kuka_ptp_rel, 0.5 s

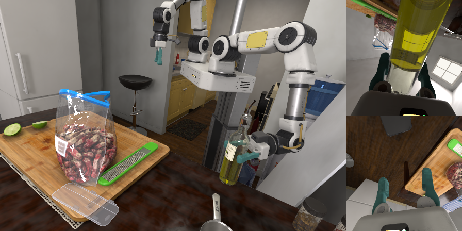R joints -27 11 13 116 -3 53 41, 337 47 327, 0 0 -100, 0 100 0, 72. L joints 108 71 5 95 -109 -80 15, 167 546 147, 99 0 -17, 0 100 0, 60. Torso joints 881. Camera 483 935 432, -26 -88 -39, -97 23 12

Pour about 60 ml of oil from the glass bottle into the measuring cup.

R: PTP_REL {A1 0.01, A2 -0.14, A3 0.01, A4 -0.07, A5 0.04, A6 0.20, A7 -0.03}
L: PTP_REL {A1 -1.25, A2 2.98, A3 4.95, A4 1.14, A5 8.27, A6 1.21, A7 10.96}
L: GRIP(50.9)
SET_torso({t1 -1.2})
